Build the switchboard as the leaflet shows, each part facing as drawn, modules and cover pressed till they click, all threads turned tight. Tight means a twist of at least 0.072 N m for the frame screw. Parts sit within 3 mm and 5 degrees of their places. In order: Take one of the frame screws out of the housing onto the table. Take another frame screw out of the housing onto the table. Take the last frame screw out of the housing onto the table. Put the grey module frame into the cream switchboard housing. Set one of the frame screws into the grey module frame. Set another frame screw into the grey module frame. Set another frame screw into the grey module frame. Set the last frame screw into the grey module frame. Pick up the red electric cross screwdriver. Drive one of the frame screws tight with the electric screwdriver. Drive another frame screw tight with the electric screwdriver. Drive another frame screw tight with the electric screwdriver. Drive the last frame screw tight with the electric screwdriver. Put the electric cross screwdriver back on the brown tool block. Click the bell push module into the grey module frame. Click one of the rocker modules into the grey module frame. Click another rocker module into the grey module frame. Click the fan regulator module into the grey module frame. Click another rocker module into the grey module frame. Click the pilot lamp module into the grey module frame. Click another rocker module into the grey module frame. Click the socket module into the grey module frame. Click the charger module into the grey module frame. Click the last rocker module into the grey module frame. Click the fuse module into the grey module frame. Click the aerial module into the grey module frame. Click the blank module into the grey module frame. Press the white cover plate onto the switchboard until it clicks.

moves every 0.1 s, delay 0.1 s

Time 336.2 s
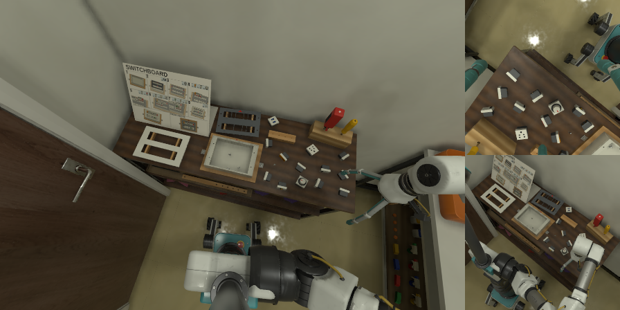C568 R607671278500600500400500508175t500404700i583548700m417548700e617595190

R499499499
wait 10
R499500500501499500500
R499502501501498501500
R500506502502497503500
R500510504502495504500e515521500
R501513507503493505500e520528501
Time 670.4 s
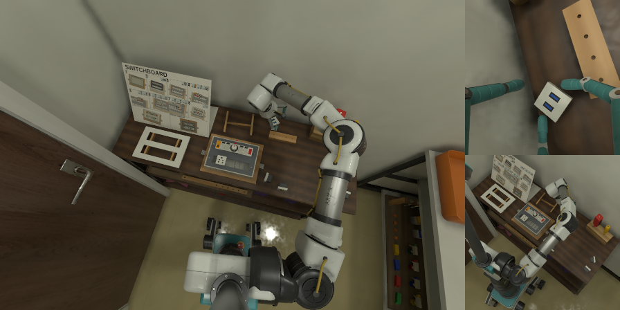C568 R555726388543588521421548462063t500462700i533519699m467519699e576626309

hold
Rt500503500i498499500m502499500
Rt500509500i493496500m507496500
Rt500502500i498499500m502499500
Rt500507498i491494498m509494498
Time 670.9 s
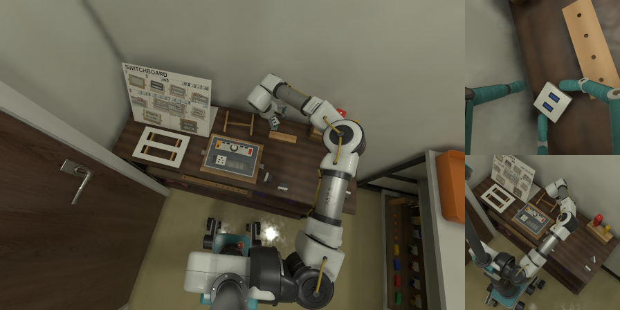C568 R555726388543588521421548462053t500468700i529517699m471517699e576626309

Rt500504500i497498500m503498500
Ri501500500m499500500
Rt500502500i494498499m506498499
Rt500508497i485493496m515493496
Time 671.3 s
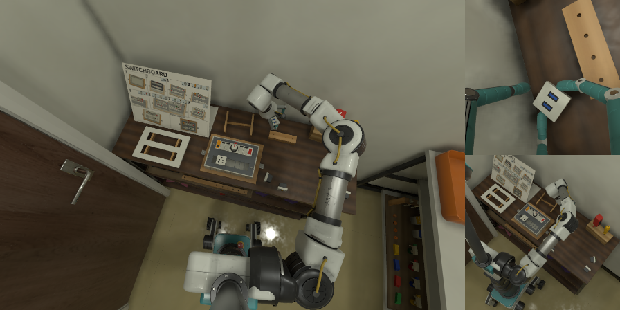C568 R555726388543588521421548461049t500472700i528515699m472515699e576626309

Rt500513496i479489494m521488494
hold
Rt500504499i481494495m519494495
Rt500488504i498506502m502506502
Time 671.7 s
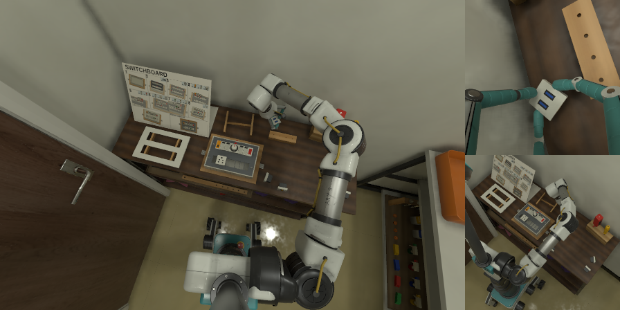C568 R555726388543588521421548461034t500485696i526508698m474507698e576626309

hold
Ri496507501m504507501
R499499499m505504500
Ri494502500m506503500
Ri494501499m507501499
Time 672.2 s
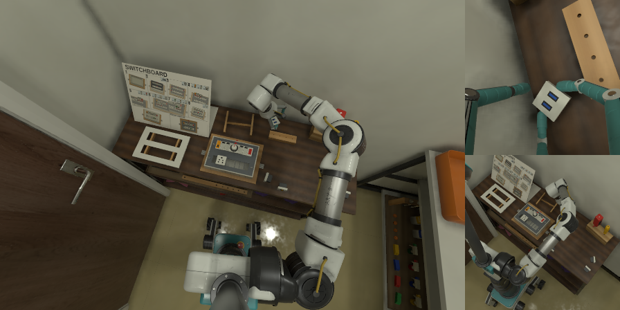C568 R555726388543588521421548462047t500473700i527515700m473516701e576626309

Ri493501499
Ri493500499m508500499
R499494499i492500499m508500498
R498485498499499500500i492500498m509500498
R495473494496490502500i491499498m509499498
R489461487490477504500
R479455476485462507500i490497498m510497498
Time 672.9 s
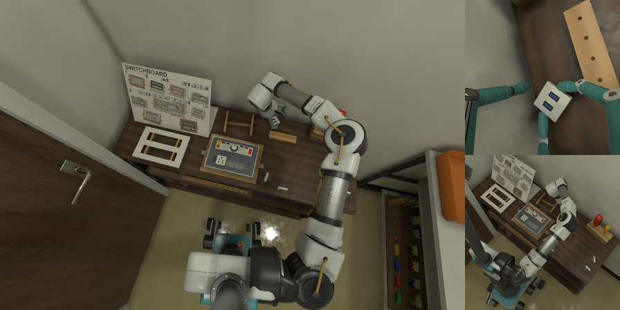C568 R554723387542588521422547459047t500473700i527516700m474516700e577624308

R467456464482452509500i489497498
R457461454483446509500i489497497m511497497
R451467448485445509500i488497497m512496497
R448475445489446509500i488497497
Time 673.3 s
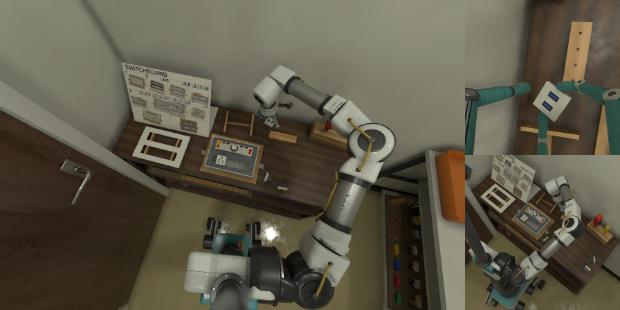C568 R544709377523595521450530419047t500473700i526515700m474516700e588618301

R446481444492448510500i488497497
R445487443495448510500i487497497m513497497
R445492442498448511500i487497497m514497497e520513491
R445497443502447511500m514497496e520515492
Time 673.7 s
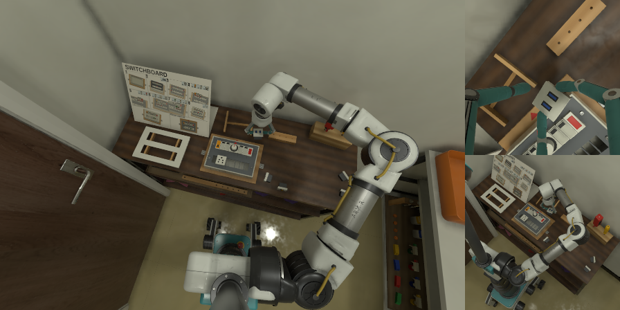C568 R525702359501598518506518402046t500473700i526514700m473514700e597618296

R445501442505446512500i486497497m515497496e521521493
R447508445509443513500e522531495
R452514450513441514500i485497497m515497497e523539495
R462518459515446514500i484497497e522542494
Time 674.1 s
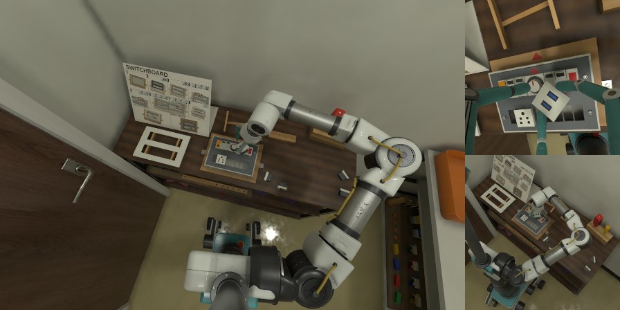C568 R505703340477596515560526425045t500473700i526514700m474514699e603624295

R473521470515455512500m516498497e521541493
R484519483512469509500i483497497e517534493
R493512492507482505500i483497496m517498496e513522494
Re507511496
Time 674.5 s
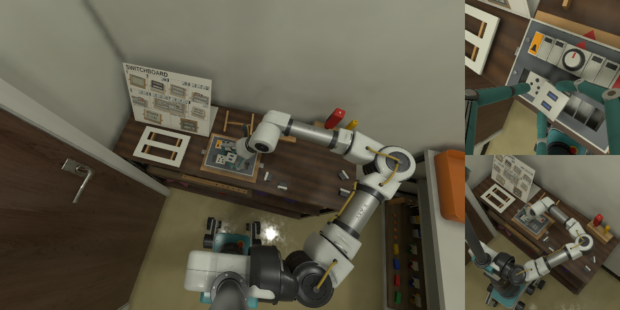C568 R493710329456589512585545473045t500473700i526514700m474514700e609637294

Ri482497496m518497496
hold
Rm519497496
R499500499i481497496
R499503500i481497495m520497496
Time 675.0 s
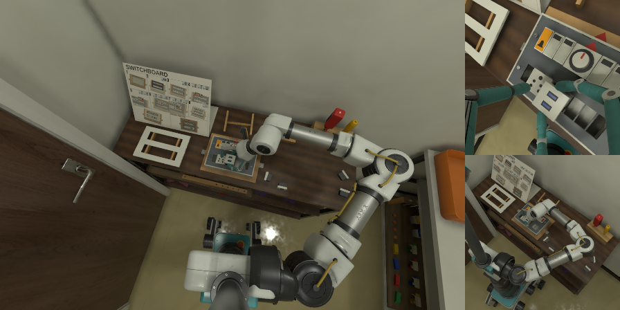C568 R493711328454588511586548480045t500473700i526514700m474514700e610639294

R499507500499501501500i480497495
R499510500m521497495
R499511499
R499511499i479497495
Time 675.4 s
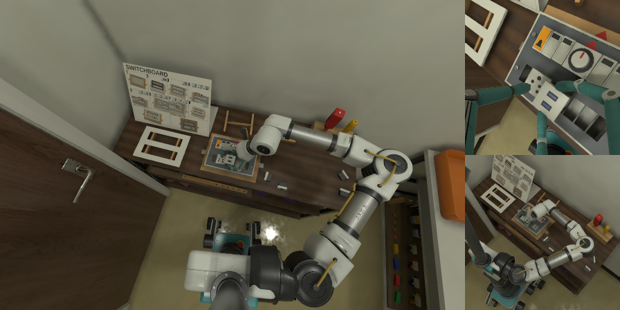C568 R493713328453588511585548479045t500473700i526514700m474514700e611640294

R498511499m522497495
R499510499
R499508499t500497500i481499495m520498495
R499505499t500491500i486502496m514501496
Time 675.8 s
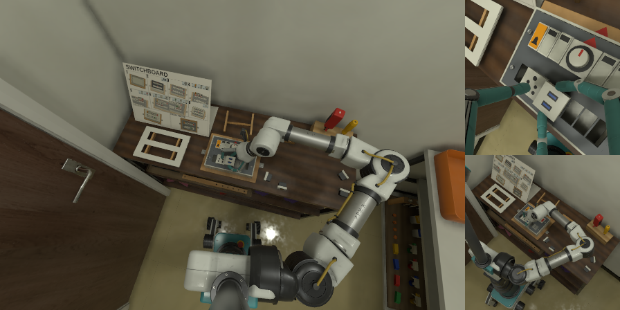C568 R493717328453587511585548479045t500473700i526514700m474514700e610643294

Rt500490500i489504496m512503496
Ri490503496m510503496
Rt500498500i491503497m509503497
Ri492503498m508503498
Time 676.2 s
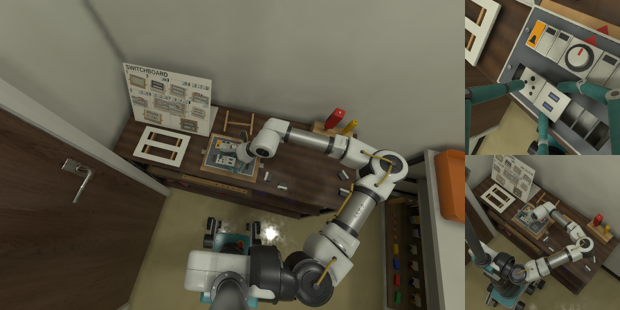C568 R492719328453587511585548479054t500462700i526517698m474517699e611643294

Ri493503498m507502498
Ri495503499m506502499
Ri496503499m505502499
Ri497503500m504502500
R499498499i498503500m502503500
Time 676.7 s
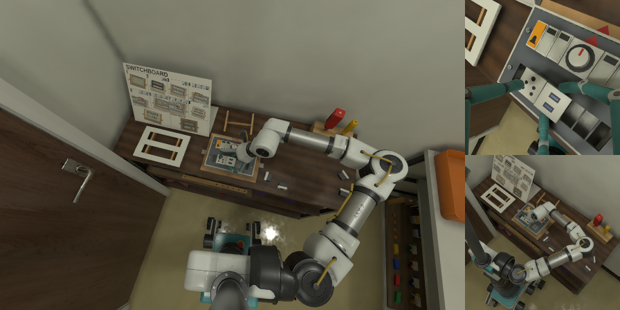C568 R493719328453587511585549479056t500462700i527518698m473518698e611643294

Ri499502500m501502500
Ri500501501m500502500
Ri500501501m499501500
Ri501500501
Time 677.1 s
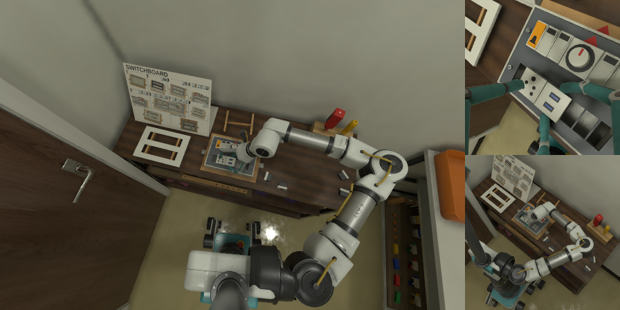C568 R492719328453587511585548479058t500462700i528520698m472520698e611643294

Ri502500501m498500501
Ri503500500m496499501
Ri503500500
Ri503499500
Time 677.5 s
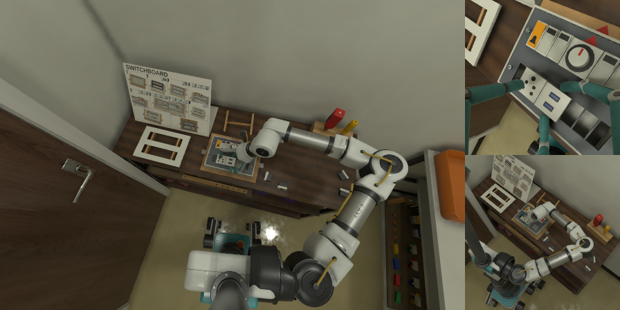C568 R492719328453588511585548479061t500462700i529520699m470520699e610643294

R497493499499499497500
R495483497496499494500m499500500
R489478491490498484500i501500500e463470524
R482482483481497471500e429460541
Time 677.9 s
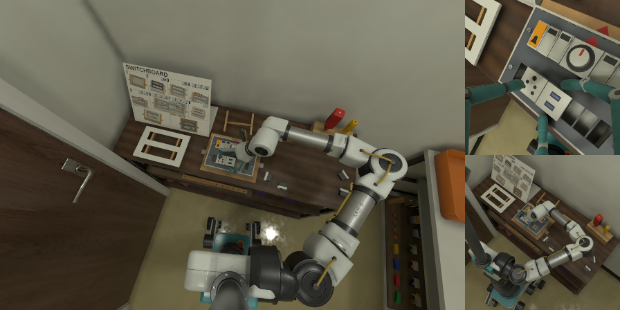C568 R492717328455589509586546479062t500462700i532519699m468519699e608641296

R480493481479497468500
R484505486484498476500
R493514492492499488500
R500517497
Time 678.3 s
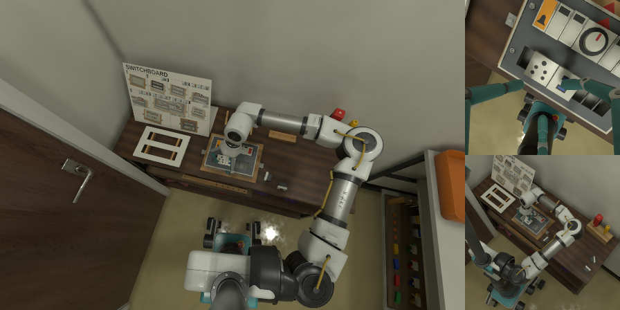C568 R489714322481598491596516475063t500462700i533519699m467519699e585631308

R502516499
R500514499
R499509498
R498500498i505504504
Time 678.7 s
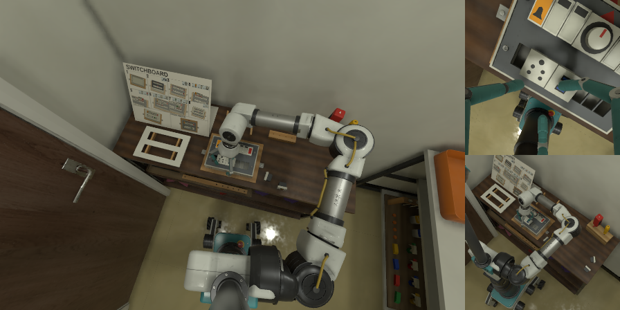C568 R489718322488598488597509475060t500462700i529516696m467519699e583632310

R498490497i506505505
R498480498i506506505
R499478498i505506503
R499482499i500500499
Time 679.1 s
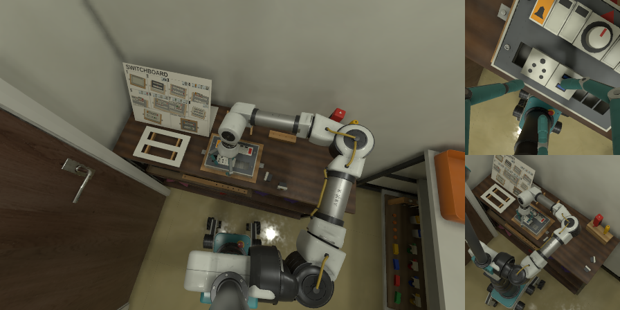C568 R489716321488598487597509475064t500462700i534520701m467519699e583631309

Ri498498498
R499497499500500500500
hold
hold
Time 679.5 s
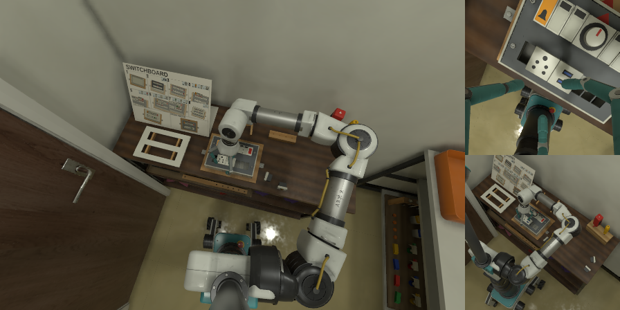C568 R489711321487598487597509475063t500462700i533519700m467519699e584629308

hold
R503492499501500500500
R508486498502501501500
R522486495504503502500e528492484
R537493492505504503500e545497475
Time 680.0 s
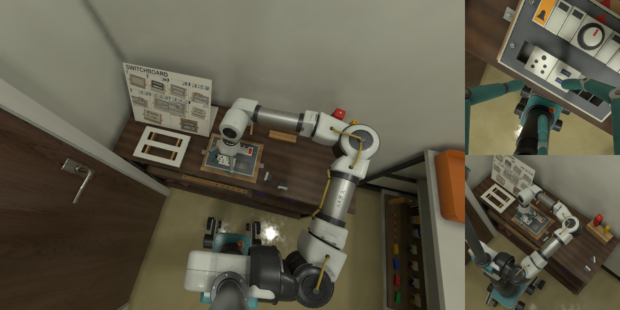C568 R490710321487598487597509475063t500462700i533519700m467519699e585628307

R553503489507505504500e563504463
R563510487507506505500e572512453
R569516486508507505500e576519443
R571519486508507505500e573524435
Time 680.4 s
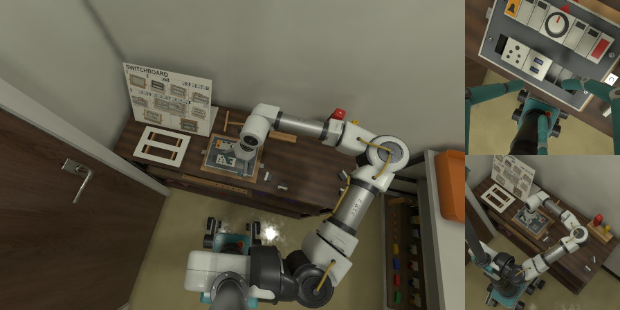C568 R506709319482598496594516471063t500462700i533519700m467519699e604628297

R568522486508506505500e566527430
R561525487507506505500e556528430
R545525490506505504500
R528523494504504503500
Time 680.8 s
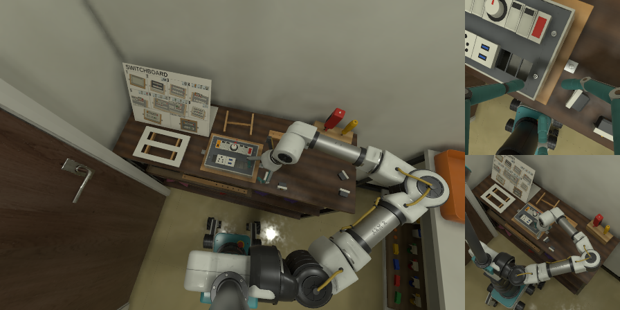C568 R528717316475597507590526466063t500462700i533519700m467519699e626636275

R513515497
hold
hold
hold
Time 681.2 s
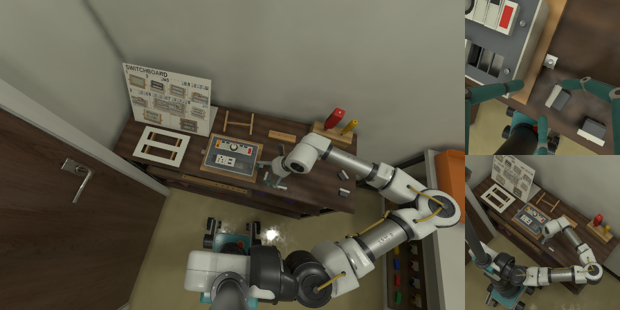C568 R535723315472595511588530464063t500462700i533519700m467519699e632641265

R498507500500499500500
R497515500t500503500i498498500m502498500
R496521500t500504499i496497499m504497499
R497521500500499500500t500509498i488493498m511493498
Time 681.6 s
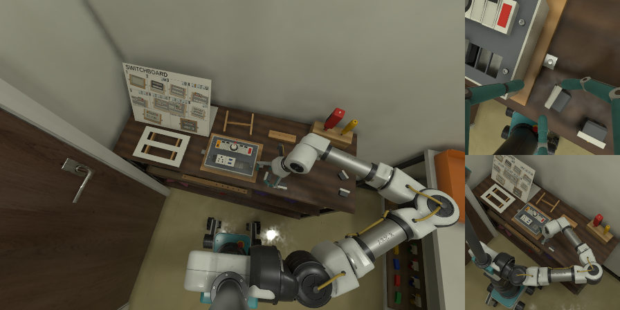C568 R535724315472596511588530464063t500462700i533519700m467519699e632642266

R497516500t500502500i498499500m502499500
R498511500t500498501i502502501m497502501
Ri504504501
Ri502502500
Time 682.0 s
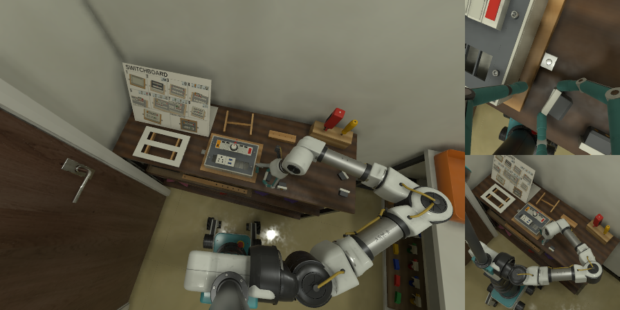C568 R535731315472596510589530465053t500467699i529516699m471516699e632645267

Rt500499500i501500500
Rt500503500i497498500m502499500
Rt500505500i496498500m504498500
Rt500505500i496498500
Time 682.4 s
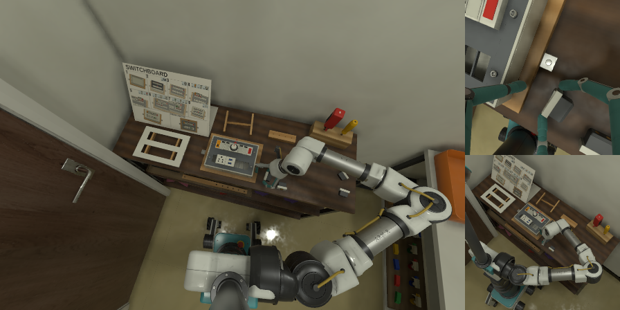C568 R534732315472595511589530465054t500467700i529517699m471517699e632645267

R499499499t500504500i496498500m504498500
Ri497498499m503498499
Rt500506498i490495497m510495497
Rt500512496i483491495m517491495
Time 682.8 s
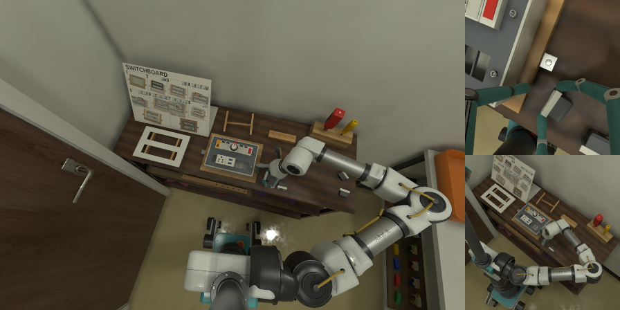C568 R534732315472595511589530465047t500472699i527515699m473515699e632645267

Rt500514496i479489494m521489494
hold
Rt500489503i498505501m503505501
Rt500486504
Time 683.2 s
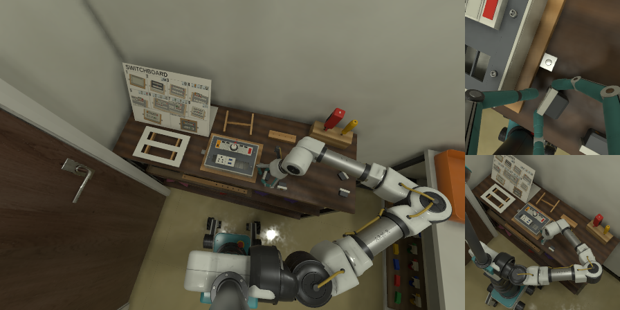C568 R534732315472595511589530465032t500487695i526507698m474508698e632645267

Ri497507501m503507501
Ri495504500m505503500
Ri494503500m505502500
Ri494501500m506501500
Ri493500499
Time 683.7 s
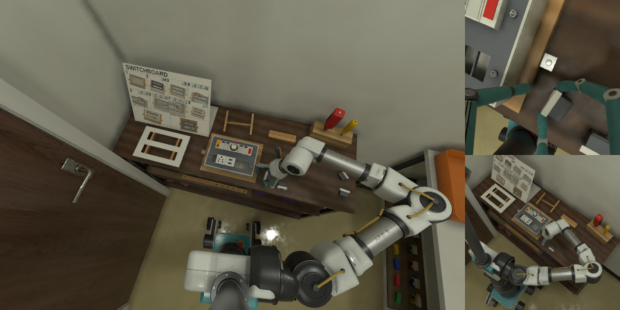C568 R534732315472595511589530465047t500473699i527516700m473516700e632645267

Rm507499499
R499495499500499499500i492499499
R499485498501497499500i491499498m508499498
R499477497501485497500i491498498m509498498e500491499
R500474494501468494500i490498498e495488506
R501478492500453493500i490497498m510497498e492489512
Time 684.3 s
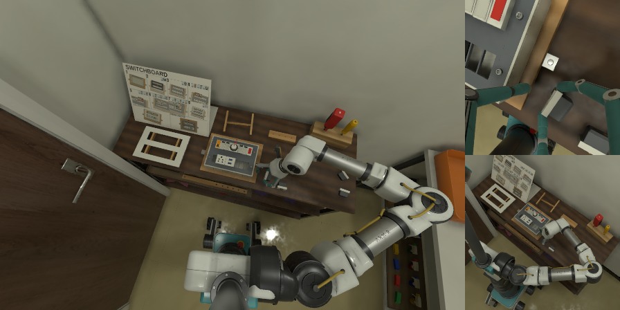C568 R534728315473596510591529469047t500473699i526516700m473516700e631644267

R501484489499444493500e490493516
R502491487498440495500i489497497m511497497e491498516
R503495486498438497500e491501516
R503501487496438500500i488497497m512497497e488505519
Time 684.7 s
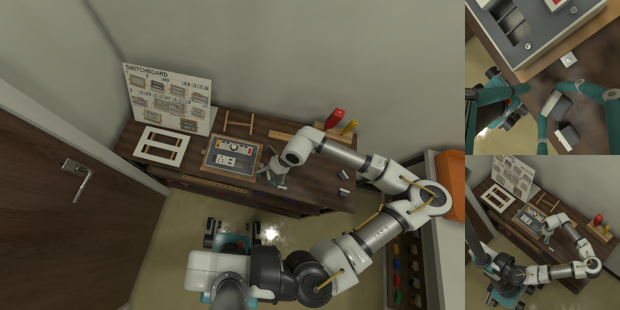C568 R536723311479598495594521526046t500473699i526515700m473515700e628640272

R502507488495439503500e487509520
R501514490494446504500i487497497m513497497e490513518
R501520492496460504500e491514514
R500521496497475503500m514497497e495513509
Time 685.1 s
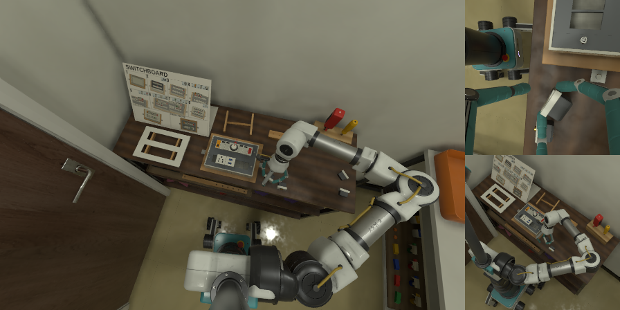C568 R538725305487597478555525580045t500473699i526514700m474514700e624642279

R500518497i486497497e498509504
R499512499m515497496
R499507499i485497497
Rm516497496
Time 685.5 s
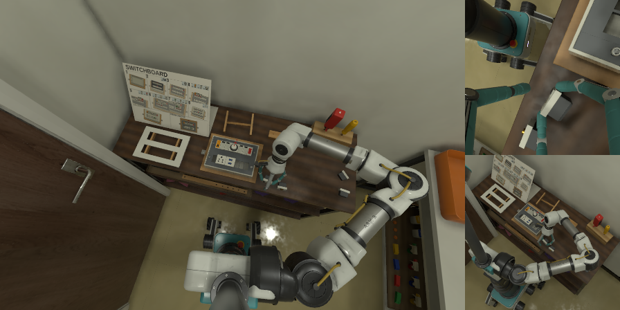C568 R538731304490596473535529589045t500473699i526514700m474514700e622645282

Ri484497497
Ri483497497m516498497
Rm517498497
Ri482497496
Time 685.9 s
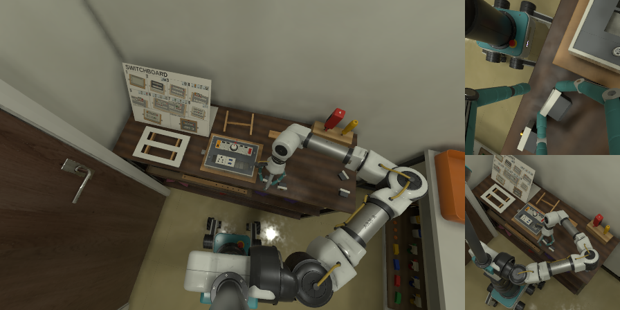C568 R538732304490596473535529589045t500473699i526514700m474513699e622646282

hold
Rm518497496
Ri481498496m519497496
Rt500496500i484500496m516499496
Rt500491501i490503497m511503497
R499499498t500490500i492504497m508504497
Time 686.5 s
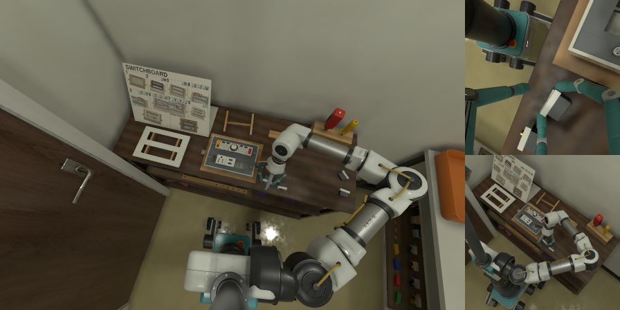C568 R538732304490596473535529589046t500472699i526514700m474514700e622646282

Ri493504497m507504497
R498499498i494503498m506502498
Ri495502498m505501498
Ri497501499m504500499
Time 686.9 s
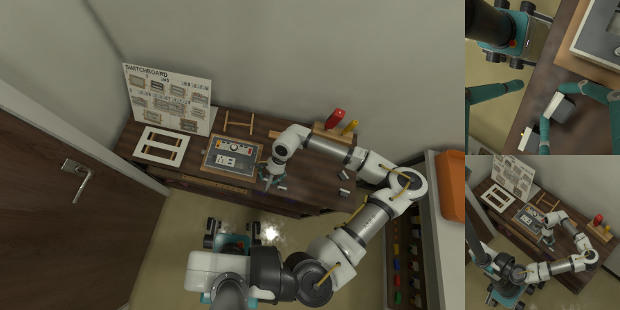C568 R538732304490596473536529589057t500462699i527519698m473520698e622646282

Ri498500499m503499499
Ri499499500m501499500
R499498499i499499500m500499500
Ri500498500m499499500
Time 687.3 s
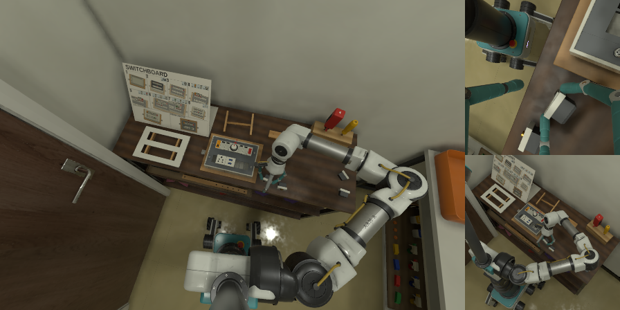C568 R538732303490596473536529589058t500462699i528520698m473520698e622646282

Ri501498501m499499501
R499499499i502499501m498499501
Ri503500501m497500501
Ri503500500m496500500
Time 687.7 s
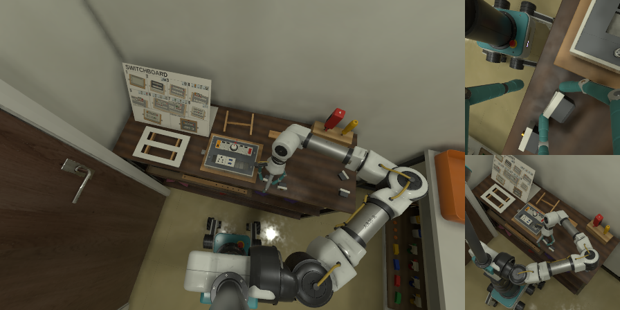C568 R538732303490596473535529589059t500462699i529519699m471519699e622646282

R499494499501500500500i503500500m497501500
R499484498502500499500
R498474497508500497500
R496468494518500493500
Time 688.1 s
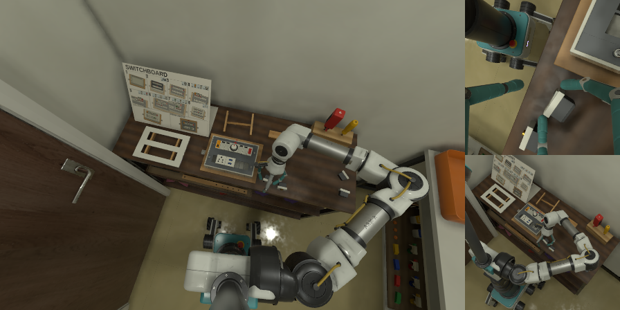C568 R538730303490596474535528589063t500462699i532519699m467519699e622645281

R496475492524500491500
R496491492524500490500
R496502494517500493500
R497505497510500496500
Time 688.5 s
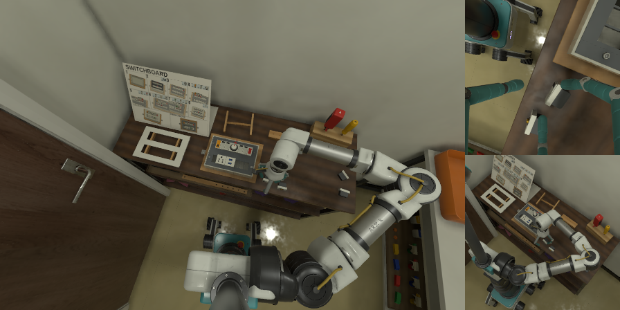C568 R538723303498600496537504593063t500462699i533519699m467519699e623638280

Re499496499
hold
hold
hold
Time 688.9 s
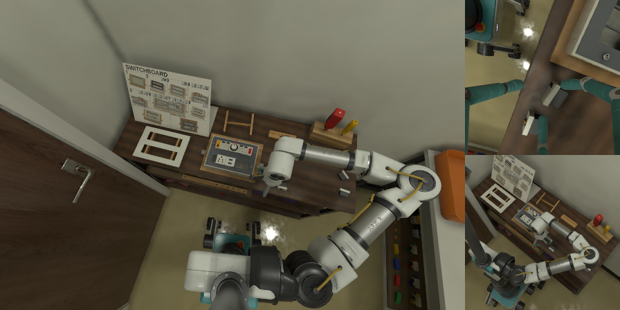C568 R538724303502600505537494593063t500462699i533519699m467519699e621636281

hold
hold
R499507500
R500515501499501500500t500502500i498499500m502499500
R500521501t500503500i497498500m503498500
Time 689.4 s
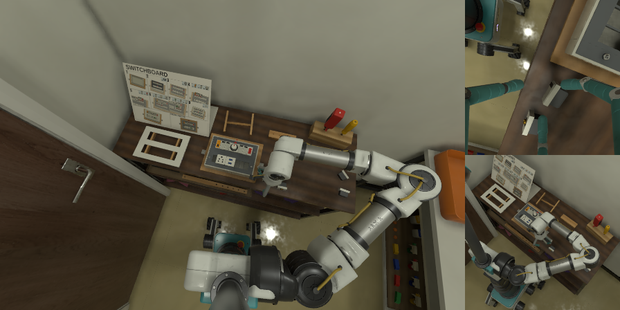C568 R538725303502600505537495593063t500462699i533519699m467519699e621636282

R500521501t500508498i490494498m510494498
R499517500500501500500t500501500i499500500m501499500
R499511499t500499501m498501501
R499506499i503503501
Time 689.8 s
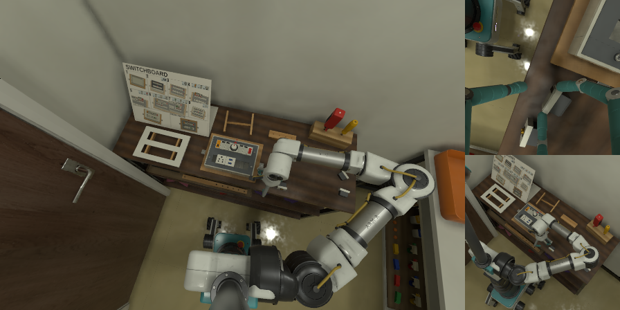C568 R538732304502600504538496592051t500468698i527515698m472515698e621640283

hold
hold
hold
Rt500505500i496498500m505497500
hold
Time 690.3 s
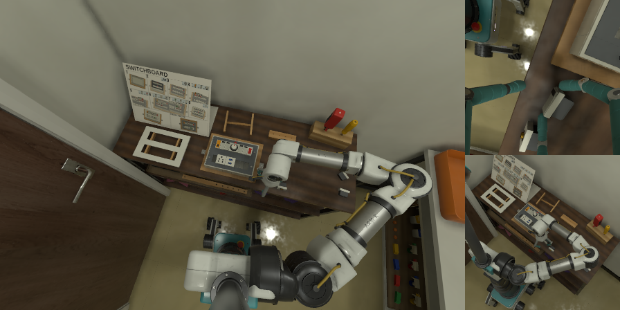C568 R538734304502600504538496592057t500465700i530517699m470517700e621641283

Rt500505500i496498500
Rt500502500i498499500
Rt500506498i492495498m509495497
Rt500511497i484491496m517491495
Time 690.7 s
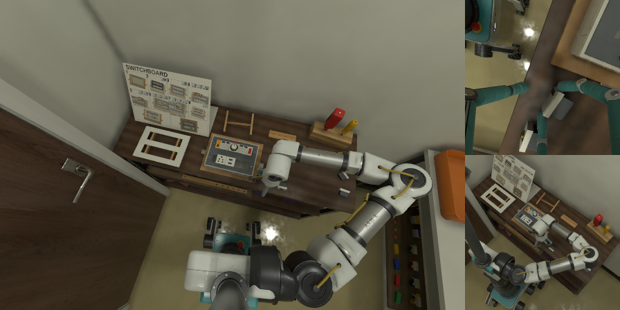C568 R538734304502600504539496592049t500471700i528516699m473515700e621641283

Rt500514496i479489494m522489494
Rt500510497m521492494
Rt500491503i496504501m501506501
hold
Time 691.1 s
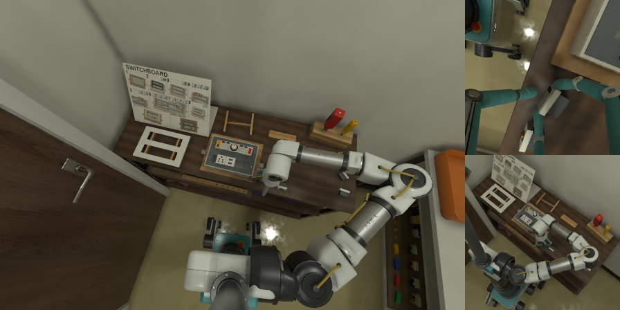C568 R538734304502600504539496592033t500485695i527509699m475507698e621641283

Ri495506501m501508501
Ri494502500m504504501
Rm505502500
Ri494500499m506501499
